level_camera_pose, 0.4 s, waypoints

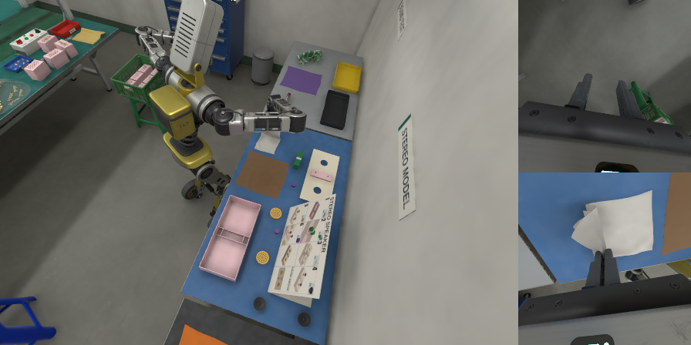R 153 1055 981, 0 100 0, -32 0 -95, 3. L -266 979 1332, 0 100 0, -98 0 -19, 40. Base. Camera 1932, 7 84 53, 100 -8 0
R538764495500600500468500405003 L433745583500600500402500481040 B500500500

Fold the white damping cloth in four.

R534774483500600500468499405003
